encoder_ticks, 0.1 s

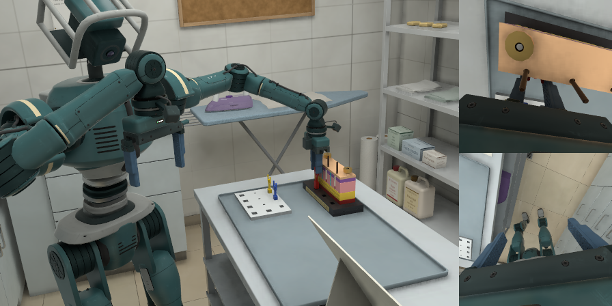R joints 97 34 -66 106 -76 115 -103, 396 -128 1229, 0 0 -100, 0 -100 0, 110. L joints 69 96 -90 81 96 -70 39, 303 635 958, -1 -1 -100, 82 -57 0, 28. Torso joints 491. Base. Camera 1110 -698 1573, -63 70 -33, 75 65 -6
3147,2431,1303,3254,1185,3358,872,110,2833,3139,1019,2970,3139,1255,2491,28,491,0,0,2048

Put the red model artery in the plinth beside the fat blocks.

3147,2431,1303,3254,1185,3358,872,110,2830,3136,1016,2967,3141,1260,2491,20,491,0,0,2048
